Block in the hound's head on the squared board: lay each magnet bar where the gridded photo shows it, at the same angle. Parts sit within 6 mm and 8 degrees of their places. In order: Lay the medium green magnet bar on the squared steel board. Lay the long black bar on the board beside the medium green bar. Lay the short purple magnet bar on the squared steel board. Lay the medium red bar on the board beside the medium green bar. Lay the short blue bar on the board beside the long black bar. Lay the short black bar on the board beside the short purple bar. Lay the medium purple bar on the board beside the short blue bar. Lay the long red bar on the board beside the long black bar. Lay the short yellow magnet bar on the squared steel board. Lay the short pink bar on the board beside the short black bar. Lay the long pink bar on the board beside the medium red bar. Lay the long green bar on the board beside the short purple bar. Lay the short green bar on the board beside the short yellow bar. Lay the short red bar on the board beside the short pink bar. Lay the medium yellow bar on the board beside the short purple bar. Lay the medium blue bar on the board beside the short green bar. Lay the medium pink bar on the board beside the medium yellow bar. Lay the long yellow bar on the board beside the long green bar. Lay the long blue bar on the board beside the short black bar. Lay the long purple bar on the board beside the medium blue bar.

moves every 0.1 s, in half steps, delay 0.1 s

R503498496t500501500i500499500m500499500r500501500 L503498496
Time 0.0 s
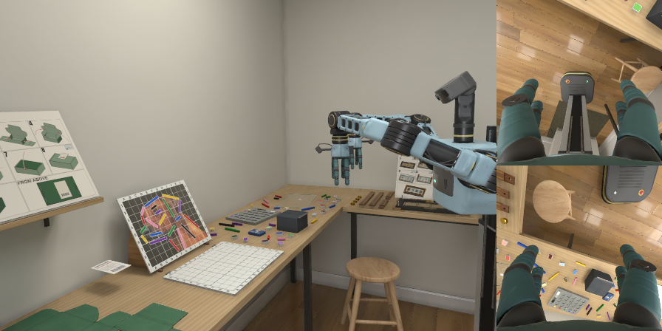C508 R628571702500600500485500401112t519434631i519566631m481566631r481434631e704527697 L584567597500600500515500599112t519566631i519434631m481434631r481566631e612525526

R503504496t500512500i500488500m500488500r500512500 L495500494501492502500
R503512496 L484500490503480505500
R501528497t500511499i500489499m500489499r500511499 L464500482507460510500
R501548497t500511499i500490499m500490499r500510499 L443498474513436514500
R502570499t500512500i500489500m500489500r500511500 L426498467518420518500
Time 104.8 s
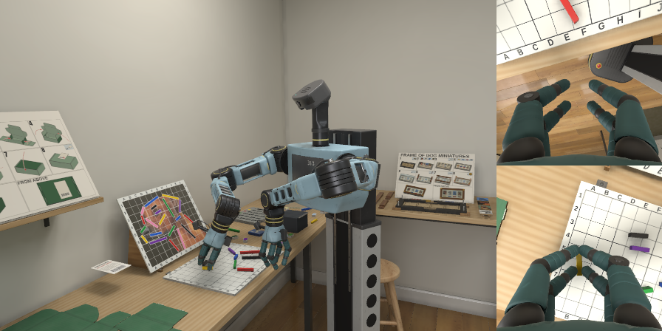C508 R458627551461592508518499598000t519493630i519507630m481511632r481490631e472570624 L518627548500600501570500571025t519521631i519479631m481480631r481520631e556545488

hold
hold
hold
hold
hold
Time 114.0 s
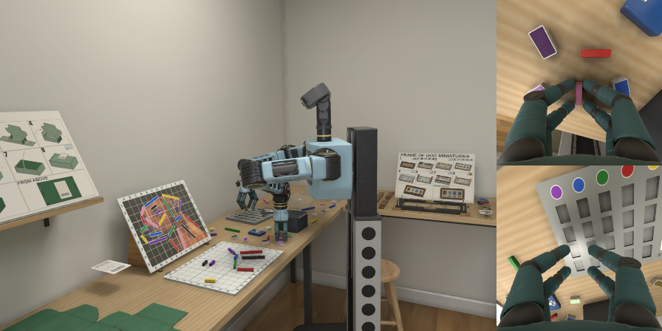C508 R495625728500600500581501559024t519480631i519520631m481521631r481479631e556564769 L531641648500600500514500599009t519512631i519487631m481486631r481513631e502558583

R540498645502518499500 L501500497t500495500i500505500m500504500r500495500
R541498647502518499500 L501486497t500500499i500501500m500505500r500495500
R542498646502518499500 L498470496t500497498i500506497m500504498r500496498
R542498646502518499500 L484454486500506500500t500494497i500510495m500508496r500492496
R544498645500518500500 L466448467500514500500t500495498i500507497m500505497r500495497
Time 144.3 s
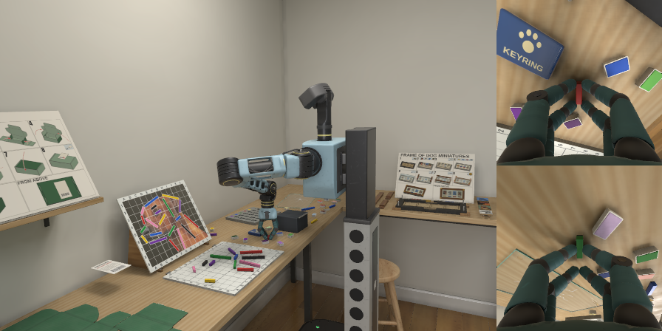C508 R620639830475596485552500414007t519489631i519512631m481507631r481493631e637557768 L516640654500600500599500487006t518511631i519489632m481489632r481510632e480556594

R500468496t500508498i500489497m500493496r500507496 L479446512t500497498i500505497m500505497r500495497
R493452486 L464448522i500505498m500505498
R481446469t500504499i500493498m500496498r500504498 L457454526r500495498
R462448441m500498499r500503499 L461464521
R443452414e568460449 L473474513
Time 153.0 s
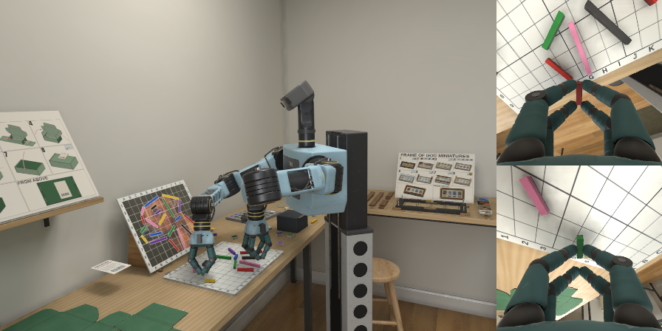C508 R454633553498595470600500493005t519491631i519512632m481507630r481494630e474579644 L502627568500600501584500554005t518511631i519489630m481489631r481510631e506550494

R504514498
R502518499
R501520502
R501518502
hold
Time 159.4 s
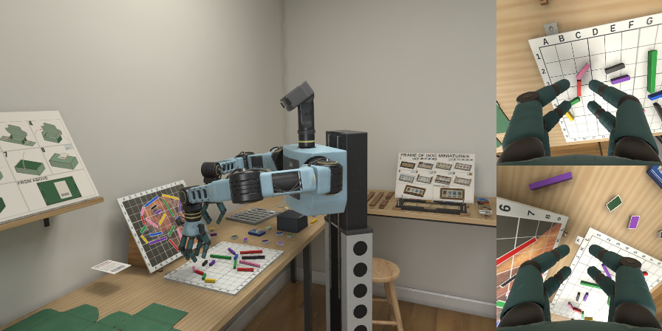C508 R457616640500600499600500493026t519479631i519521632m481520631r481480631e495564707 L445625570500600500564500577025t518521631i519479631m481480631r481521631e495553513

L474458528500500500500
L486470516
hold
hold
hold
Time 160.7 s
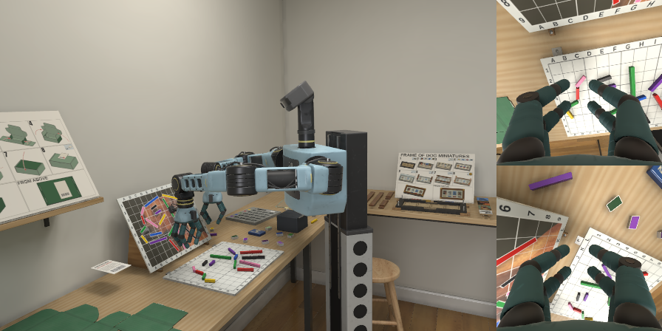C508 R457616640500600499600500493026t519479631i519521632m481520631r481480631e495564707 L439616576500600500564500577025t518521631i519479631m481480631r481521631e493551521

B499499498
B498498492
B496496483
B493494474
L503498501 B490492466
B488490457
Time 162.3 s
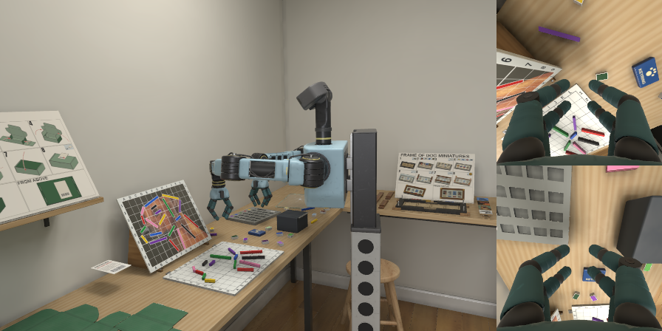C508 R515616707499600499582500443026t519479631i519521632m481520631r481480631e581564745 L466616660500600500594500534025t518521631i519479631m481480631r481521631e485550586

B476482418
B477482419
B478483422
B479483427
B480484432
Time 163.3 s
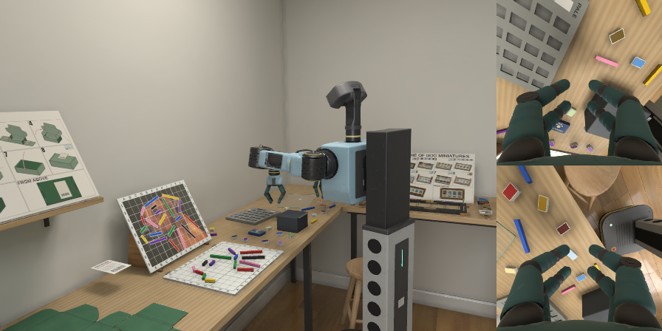C508 R598616734499600500542500409026t519479631i519521632m481520631r481480631e674564734 L532616718500600500598500482025t518521631i519479631m481480631r481521631e511551645

B493494475
B495496484
hold
hold
hold
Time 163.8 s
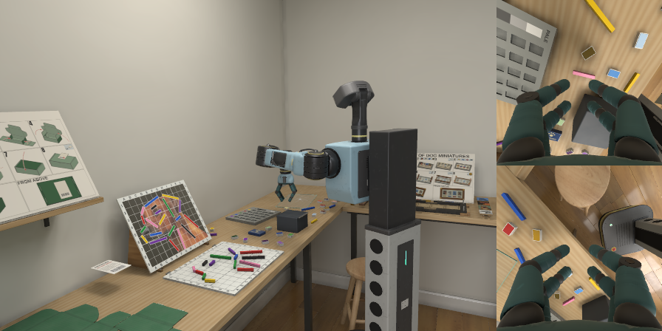C508 R612616734499600500535500406026t519479631i519521632m481520631r481480631e688564728 L545616724500600500596500474025t518521631i519479631m481480631r481521631e518551653

hold
hold
hold
hold
hold
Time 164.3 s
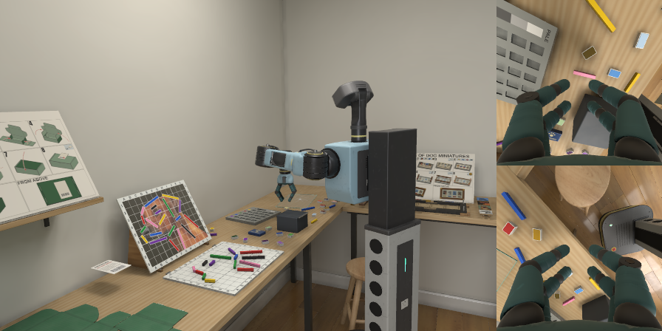C508 R611616734499600500535500406026t519479631i519521632m481520631r481480631e688564728 L545616724500600500597500474025t518521631i519479631m481480631r481521631e518551653

L520502499500504500500
L546508502500510500500
L585516496500520500500
L615526484500528500500
L625536459502534499500
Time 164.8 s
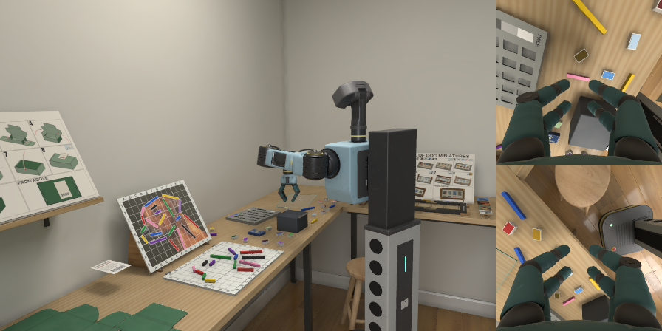C508 R611616734499600500535500406026t519479631i519521632m481520631r481480631e688564728 L551617724500600500595500469025t518521631i519479631m481480631r481521631e521551655

L618544436502534499500
L594552419502530499500
L571558417500526500500
L545564433499518498500
L525564456499510498500
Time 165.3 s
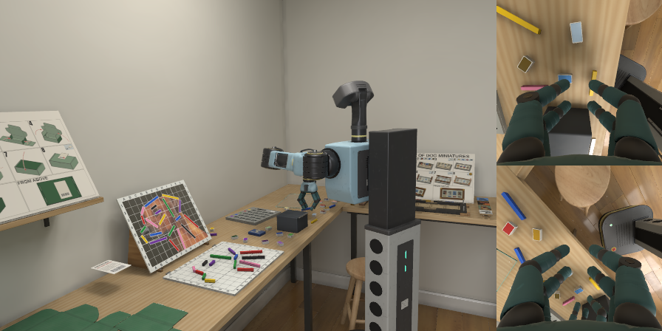C508 R611616734499600500535500406026t519479631i519521632m481520631r481480631e688564728 L574627712499600501585501448025t518521631i519479631m481480631r481521631e524554657

L509548478
hold
hold
hold
hold
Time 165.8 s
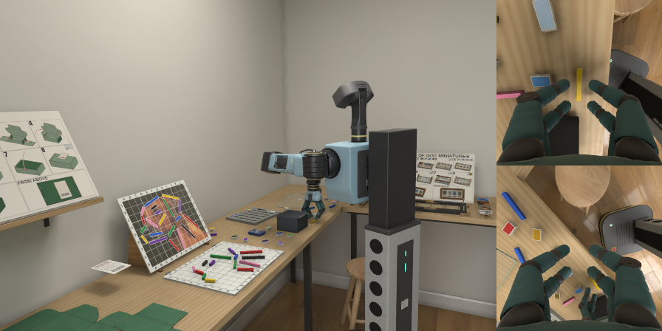C508 R611616734499600500535500406026t519479631i519521632m481520631r481480631e688564728 L577636707500600500583500444025t518521631i519479631m481480631r481521631e524558657

R502502517500494500500 L501512497500502500500t500496500i500504500m500504500r500496500
R504508540500486500500 L501526497500504500500
R506516581500472500500 L501530497t500496500i500504500m500504500r500496500
R511526617502458499500 L499526498t500496500i500504500m500504500r500496500
R513536641502450499500 Lt500496500i500504500m500504500r500496500
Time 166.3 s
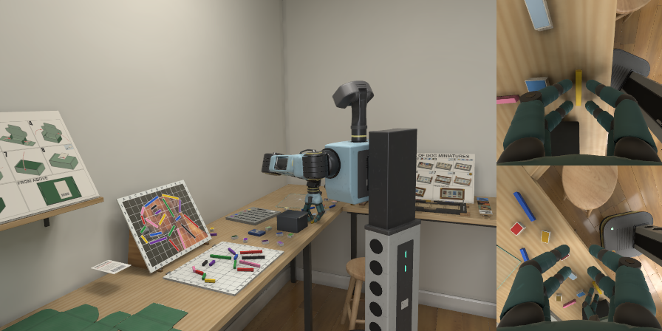C508 R612618743499600499544500410026t519479631i519521632m481520631r481480631e687564728 L578640707500600500582500443017t518516631i519483631m481483631r481517631e524560657

R514544647502448499500 Lt500496500i500504500m500504500r500496500
R513552632502454499500 Lt500496500i500504500m500504500r500496500
R511558610504462500500 L499498498t500496500i500504500m500504500r500496500
R509564573504474500500 L501484497t500496500i500504500m500504500r500496500
R506564544504484500500 L501466497t501500500i500499500m500502500r500496500
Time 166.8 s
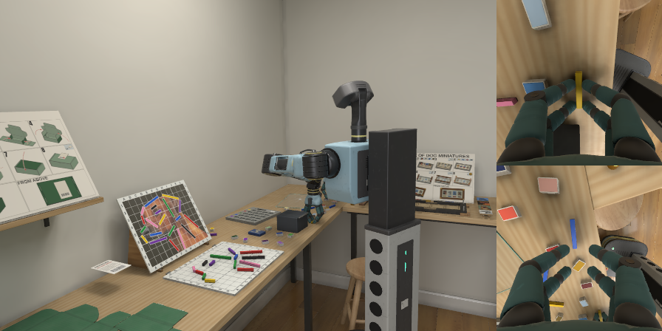C508 R614628771500600498571499430026t519479631i519521632m481520631r481480631e680567731 L577641707500600500582500443007t518511631i519488631m481488631r481512631e524561657

R503548519 L501436497t500498499i500504498m500504498r500496498
L498414496t500495497i500509496m500508496r500492496
L499404498t500495498r500493497
L499406498
L498418496
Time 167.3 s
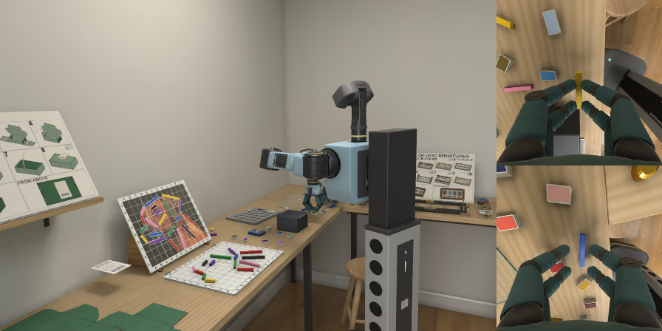C508 R615636775500600500575500434026t519479631i519521632m481520631r481480631e677570731 L578626707500600500582500443005t518510630i519489630m481489630r481511631e523555656

L494432492i500507497
L472452474500496500500r500493497
L443470452500492500500
L412484425500488500500e419480426
L392494406498486501500
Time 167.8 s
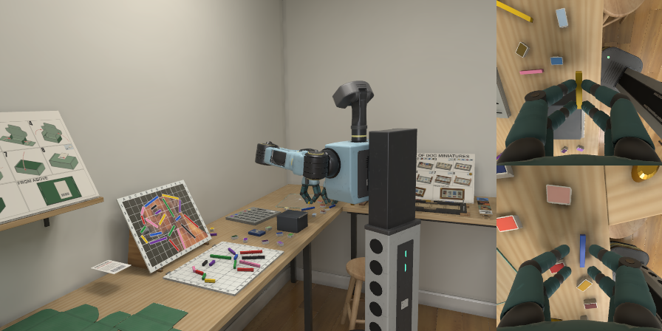C508 R615636775500600500575500433026t519479631i519521632m481520631r481480631e677570731 L572614702500600501583500445005t519510630i519489630m481490630r481511631e517548652

L382498395497484499500
L380500392497482499500
R501498497 L381500389498482501500
L382502386498482501500
L384502385498482501500
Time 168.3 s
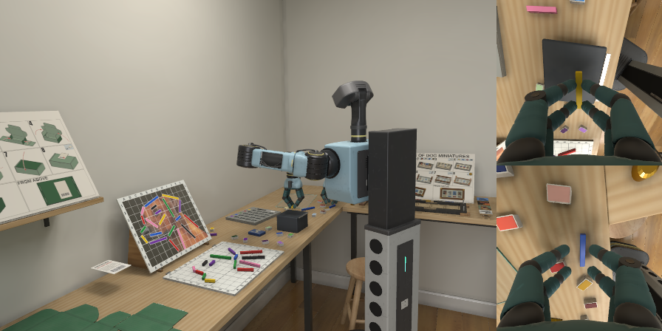C508 R615636775500600500575500433026t519479631i519521632m481520631r481480631e677570731 L547614681500600501589500455005t519510630i519489630m481490630r481511631e498546627

L387502382498482501500e473512331
L388500381498484501500e492512324
L390500380496484502500
L392500379496484502500
L394502378498482501500
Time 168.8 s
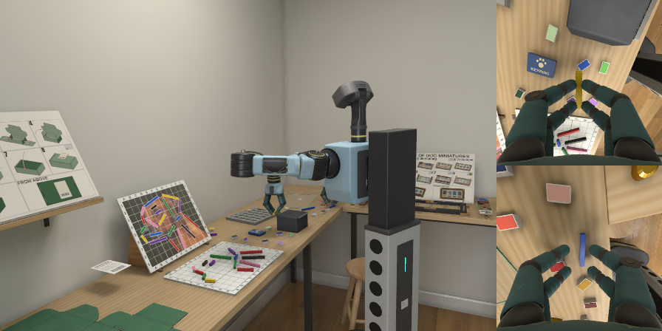C508 R615636775500600500575500433026t519479631i519521632m481520631r481480631e677570731 L523614656501600501594500467005t519510630i519489630m481490630r481511631e493549589

L395502376498482501500
L398502374498482501500
L399500371496482502500
L399500371496482502500e589536399
L403502369496482502500
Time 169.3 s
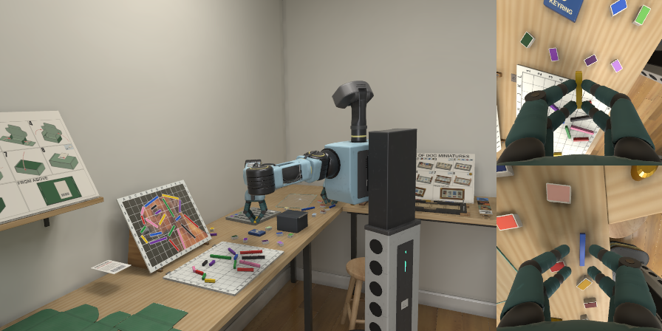C508 R615636775500600500575500433026t519479631i519521632m481520631r481480631e677570731 L501614630501600501598500479005t519510630i519489630m481490630r481511631e507558556

L405502369498482501500
L406504366498484501500e571520450
L406508363496484502500e559514462
L409522364496484502500e549512472
L414538366496482502500e537506480
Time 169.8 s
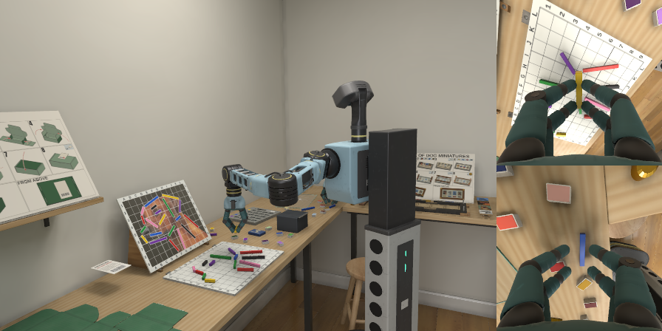C508 R615636775500600500575500433026t519479631i519521632m481520631r481480631e677570731 L480615603501600501600499491005t519510630i519489630m481490630r481511631e524563541

L425558379498484501500e523506489
L439572398498488501500
L459586429496492502500
L476590456i501506498
L489566478497498504500
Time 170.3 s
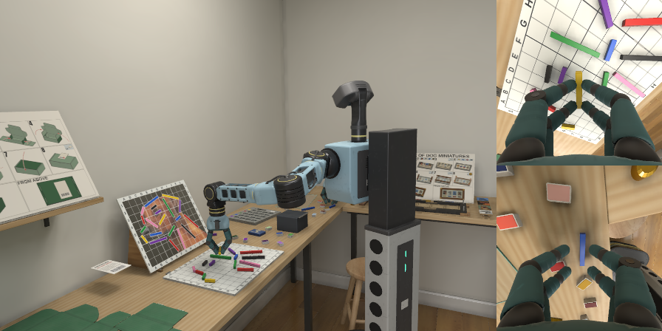C508 R615636775500600500575500433026t519479631i519521632m481520631r481480631e676570731 L467628581501600501600499501005t519510630i519489630m481490630r481511631e529564538

hold
hold
hold
hold
L502500499
Le499510503
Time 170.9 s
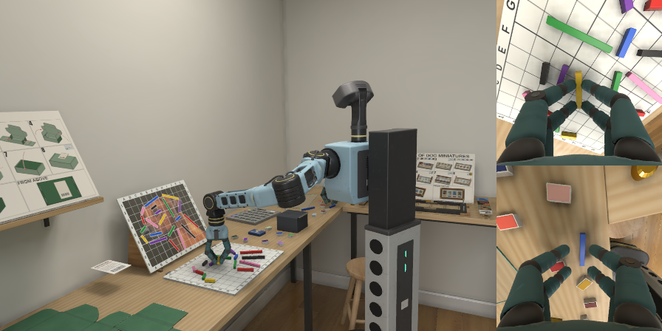C508 R615636775500600500575500433026t519479631i519521632m481520631r481480631e676570731 L466635580500600500600500501005t519510630i519489631m481490630r481511631e529564539

hold
R503500501
hold
hold
hold
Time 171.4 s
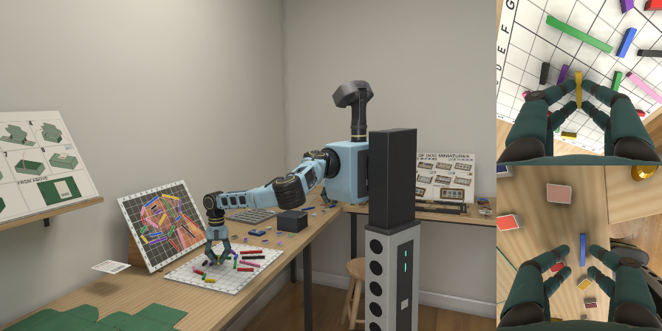C508 R615636775500600500575500433026t519479631i519521632m481520631r481480631e676570731 L466635580500600500600500501005t519510630i519489631m481490630r481511631e529565539

L503504501502502499500
L504510505502504499500
L504516505
L504518503500504500500
L502518499
L502516499
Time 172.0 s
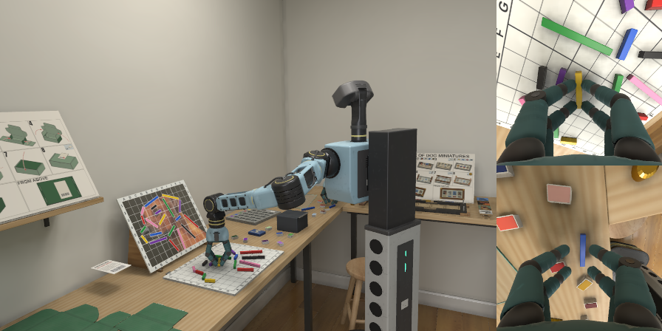C508 R615636775500600500575500433026t519479631i519521632m481520631r481480631e676570731 L466637580501600500600499499005t519510630i519489631m481490630r481511631e528565539

L502510499
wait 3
Lt500498499i501503499m501503499r501496498
L500500500t500499500i500499500m500499500r500499500
L500498500t500502500i500498500m500498500r500502500
L500494500t500504500i500496500m500496500r500504500
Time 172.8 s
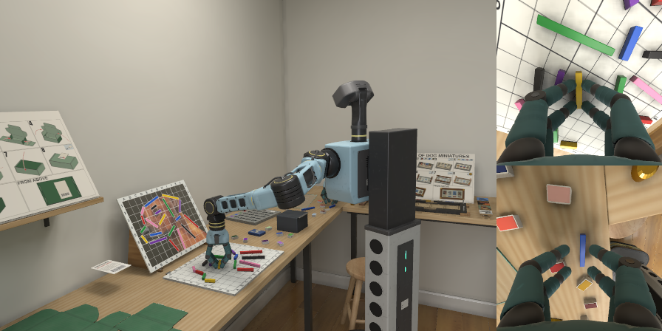C508 R615636775500600500575500433026t519479631i519521632m481520631r481480631e676570731 L466639580500600500600500499006t519510631i519488631m481489630r481511631e528565539

L502482499t500510500i500492500m500492500r500509500
L504466503i500492500
L506450522501496502500i500493500
L509436547502490504500i500497500e493500504
L519432589502482504500e476502514
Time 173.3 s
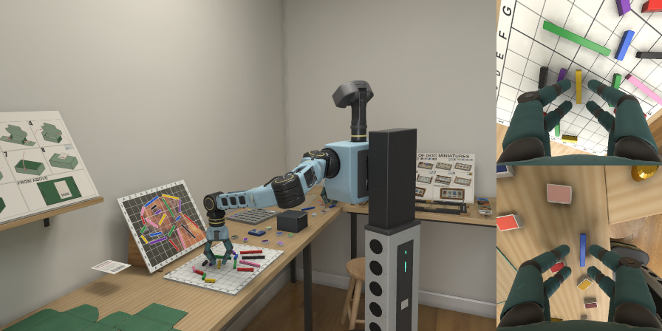C508 R615636775500600500575500433026t519479631i519521632m481520631r481480631e676570731 L466635581500600500600500499024t519520631i519480631m481481631r481519631e528564539

L527432625503476505500e457498526
L535436650505472506500i500501500e441492538
L541442656505470506500m500499500e430482548
L545450656507470505500e425480557
L550460653507470505500
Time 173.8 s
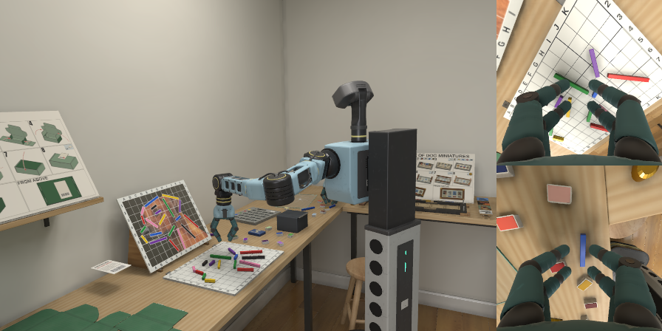C508 R615636775500600500575500433026t519479631i519521632m481520631r481480631e676570731 L471621607496600502599504516025t519521631i519479631m481480631r481520631e520563544

L554470652507470505500
L559480652507470505500
L564488649509470505500
L567496647510470506500
L572498643510470506500e442458628
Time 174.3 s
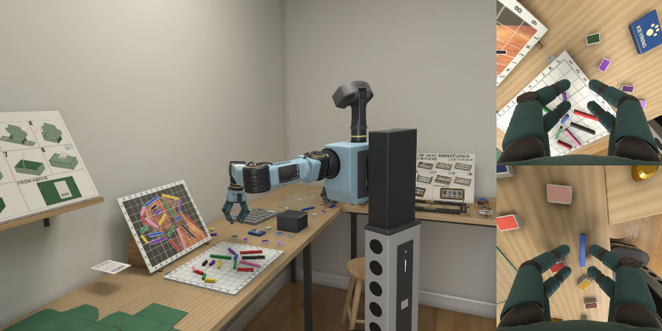C508 R615636775500600500575500433026t519479631i519521632m481520631r481480631e677570731 L482614640490599504592507538025t519521631i519480631m481479631r481520631e502556562

L576500641512472505500e453456636
L578500638511472504500e466458644
L582500636511470504500e479470653
L588500635511470504500e492474653
L594500632511470504500
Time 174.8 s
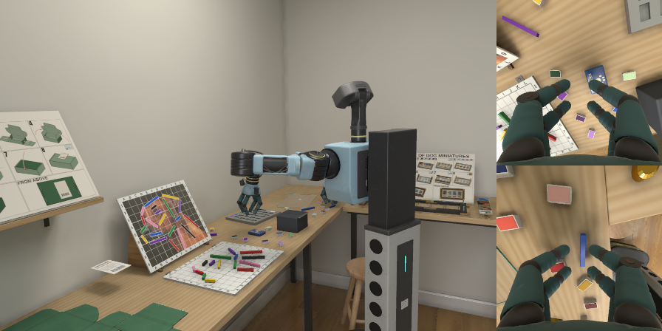C508 R615636775500600500575500433026t519479631i519521632m481520631r481480631e677570731 L497614670485599507582508557025t519521631i519480631m481479631r481520631e493548591

L597504631512472505500
L603508628513472505500
L605518624513470505500
L609528623512470503500
L612538619512470503500
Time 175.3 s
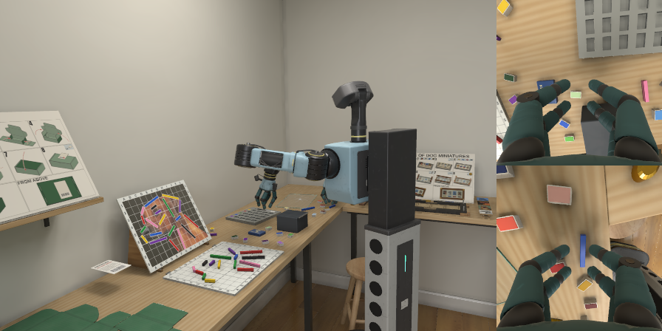C508 R615636775500600500575500433026t519479631i519521632m481520631r481480631e677570731 L518616698479597510567507574025t519521631i519480631m481479631r481520631e497545624

L613546614514472502500e593528631
R501498497 L605556600512476503500e597536613
Re496496502 L589562581512480503500
L560568555
L535566532507492501500
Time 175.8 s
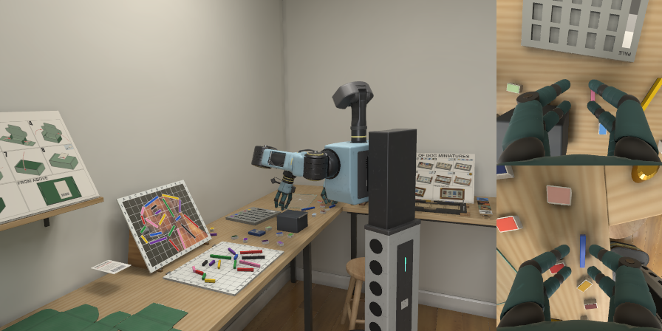C508 R615636776500600500575500433026t519479631i519521632m481520631r481480631e677571731 L540626721475596512551503586025t519521631i519480631m481479631r481520631e516552651

L515550513
hold
hold
hold
hold
